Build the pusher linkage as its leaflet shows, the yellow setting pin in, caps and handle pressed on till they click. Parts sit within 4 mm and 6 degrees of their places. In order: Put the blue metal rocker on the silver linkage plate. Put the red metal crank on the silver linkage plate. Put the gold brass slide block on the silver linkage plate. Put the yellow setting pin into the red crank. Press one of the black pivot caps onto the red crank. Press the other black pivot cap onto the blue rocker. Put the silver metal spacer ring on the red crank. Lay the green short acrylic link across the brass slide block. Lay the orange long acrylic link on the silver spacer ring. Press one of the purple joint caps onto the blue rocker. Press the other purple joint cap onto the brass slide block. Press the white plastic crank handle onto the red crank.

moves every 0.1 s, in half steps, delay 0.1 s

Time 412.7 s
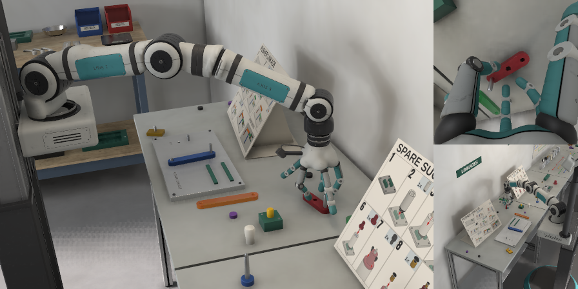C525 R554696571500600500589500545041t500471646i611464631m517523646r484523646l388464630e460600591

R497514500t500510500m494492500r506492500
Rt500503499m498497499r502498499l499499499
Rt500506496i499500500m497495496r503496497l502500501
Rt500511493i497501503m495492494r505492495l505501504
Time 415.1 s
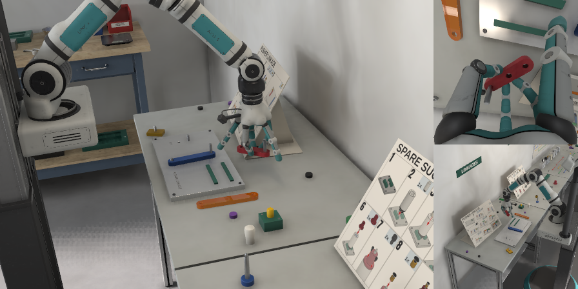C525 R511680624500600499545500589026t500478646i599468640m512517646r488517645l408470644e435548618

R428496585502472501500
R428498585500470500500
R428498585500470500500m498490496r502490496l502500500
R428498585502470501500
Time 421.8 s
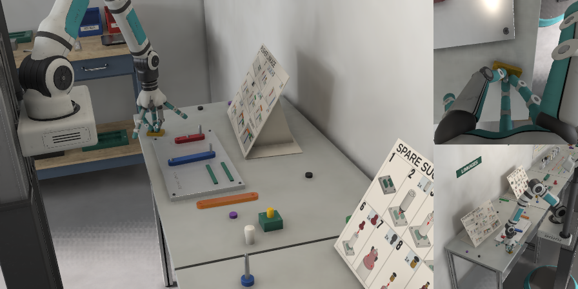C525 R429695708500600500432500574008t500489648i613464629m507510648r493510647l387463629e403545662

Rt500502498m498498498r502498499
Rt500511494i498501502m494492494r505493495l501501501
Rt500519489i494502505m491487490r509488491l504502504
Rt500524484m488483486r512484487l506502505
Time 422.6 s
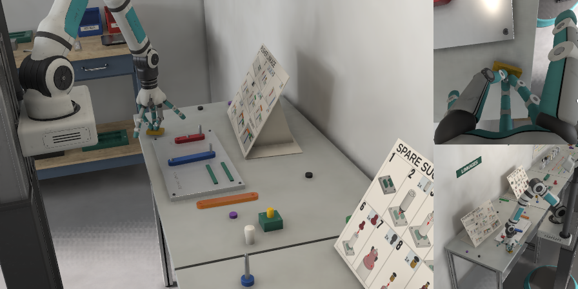C525 R429691707500600500433500574004t500491647i603467637m506508647r493508647l396466637e401542659

R530426454500516500500i494502504l506502504
R544444432500524500500i493502504l503501502
R553468419500532500500i493502504
R557486411500534500500l502501501
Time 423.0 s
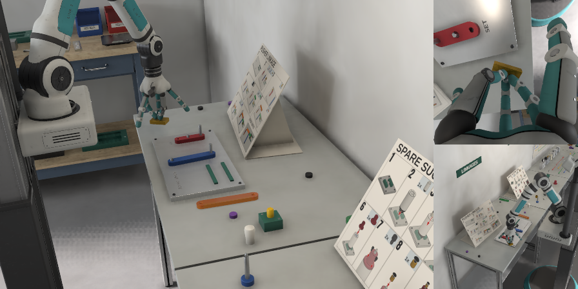C525 R438680694500600501447500585004t500491647i596469642m506508647r493508647l401468640e401535646

R558494410500534500500t500521486i495501503
R558496410500534500500
R558498410498534499500i497501501l503501502
R558498410498534499500
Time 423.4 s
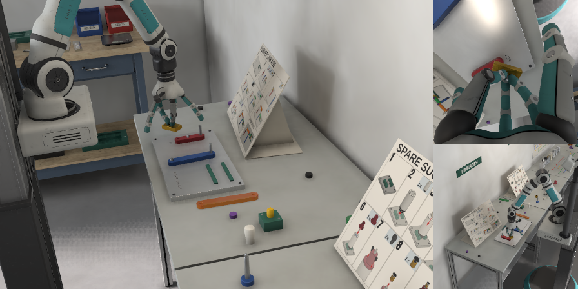C525 R451679676500600501470499595004t500491647i591470645m506508647r493508647l404469642e405533637

R558496410498534499500
R558496410498534499500
R558498410498534499500
R558498410498534499500
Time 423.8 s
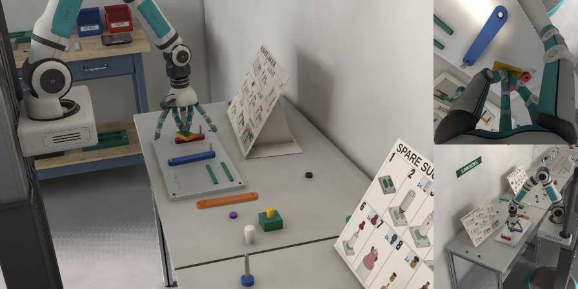C525 R463679657500600501495499600004t500491647i590471645m506508647r493508647l406470643e411533629

R559496411498534499500
R558498410498534499500
R558500410498534499500
R557504411500532500500
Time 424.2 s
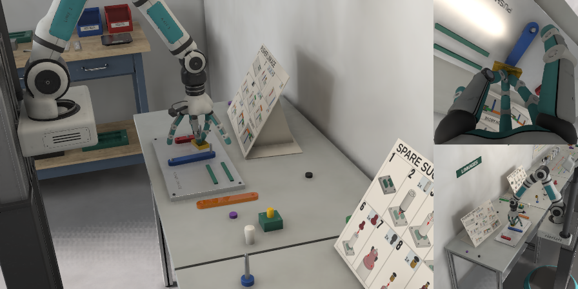C525 R476679638500600500520500598004t500491647i590471645m506508647r493508647l406470643e417535622

R554508417500530500500
R541518435498524499500i499500500m487484487r513485487
R526522459498516499500
R512514481
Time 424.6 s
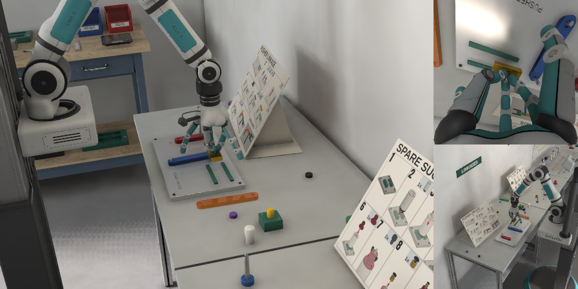C525 R485683624500600501537499593004t500491647i589471645m506509647r493508647l406470643e424539616

R504504493498502499500
hold
hold
hold
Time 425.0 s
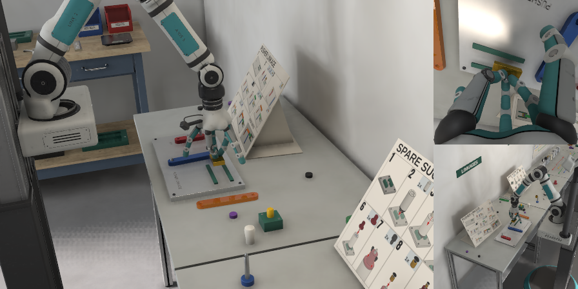C525 R486684623500600500538500592004t500491647i589471645m506509647r494509647l406470643e425540616

hold
R497496500
hold
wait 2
R498518499500498500500
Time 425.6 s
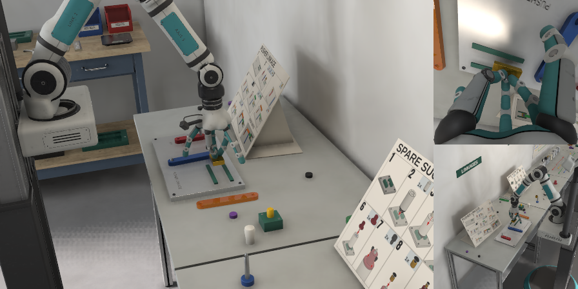C525 R485684624500600500538500592004t500491647i589471645m506509647r494509647l406470643e425539616

R498538499
R498540499m488483486
R498526499
R498512499
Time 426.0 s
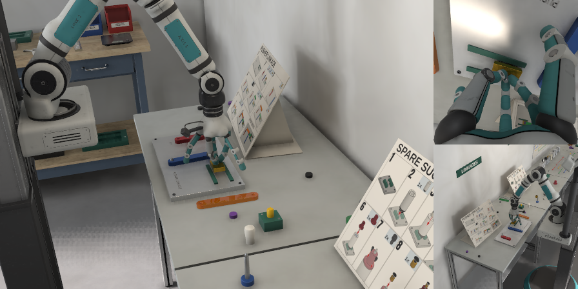C525 R486691624500600500537500593004t500491647i589471645m506508647r494509646l406470643e430543617

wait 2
R498498499t500511494m494491494r507492494
Rt500499500m500499500r500499500
Rm500501500r500501500
R498498499r500501500
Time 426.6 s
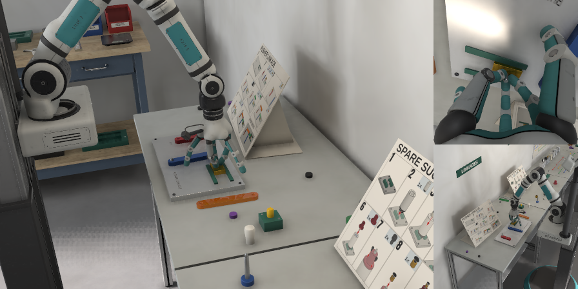C525 R486692624500600500537500593008t500489647i589471645m507509647r493510647l406470643e430544617

Rt500500499m500501499r500501499
Rt500499499i502500499r500501499l499500499
Rt500495499i504499498m503504499r497504499l497499498
R498490499t500497500i508498496m501502500r498502500l494498496
R500470494t500495500i511496494m503504500r497504500l491497494
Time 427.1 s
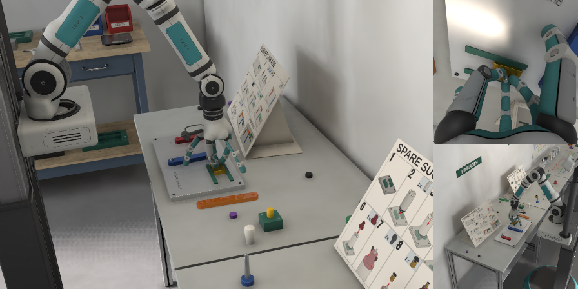C525 R486691624500600500537500593014t500485646i592470643m509512646r491512646l403469642e430543617

R505454483500498500500t500494500i514495492m503505500r496505500l489496492
R517450454t500492500i513496491m505507500r495507500l489496492
R531458429500496500500i510497492r497505501l491497493
R540474412500496500500i507498494m502503500l495498495
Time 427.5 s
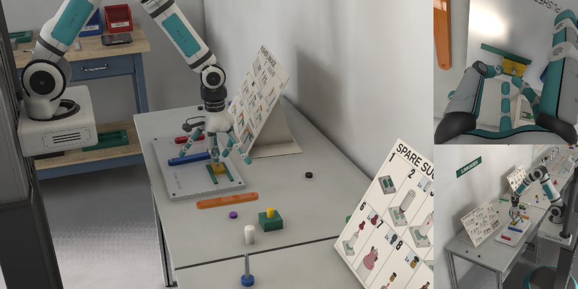C525 R489682615500600500536500593029t500477647i607465634m513518646r487518646l391464632e426540612

R541490405500496500500l497499497
R540498402500496500500
R542498404500494500500i501500499
R542498404
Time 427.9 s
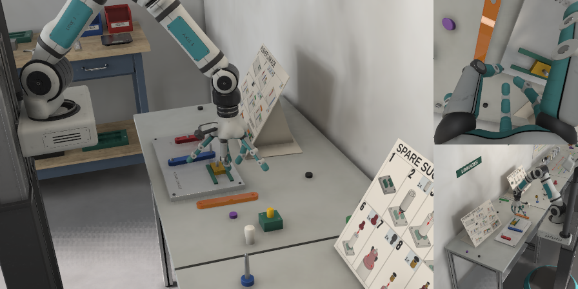C525 R499681595500600501532499595031t500476647i612464630m514519646r486519647l388464630e430543603

R542498404498496499500
R542498404498496499500
R541498405498494499500
R541498405
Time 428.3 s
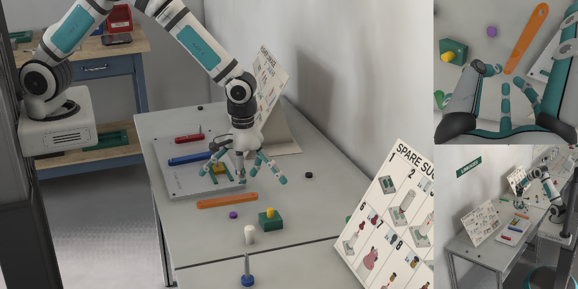C525 R508681574500600501529499596031t500476647i612464629m514519646r486519647l388464630e435550594

R541500405498496499500
R541504408498496499500
R537508415498496499500
R527514436
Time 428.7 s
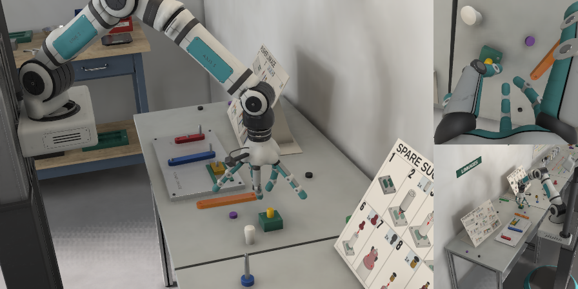C525 R517682555500600500526499597031t500476647i612464629m514519646r486519647l388464630e440559584

R514514459500498500500
R506508481
hold
R497498503498500499500
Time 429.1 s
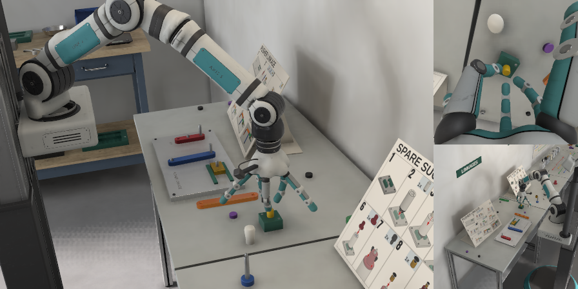C525 R520684549500600501525499597031t500476647i612464629m514519646r486519647l388464630e442564581

hold
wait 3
R499496502
hold
hold
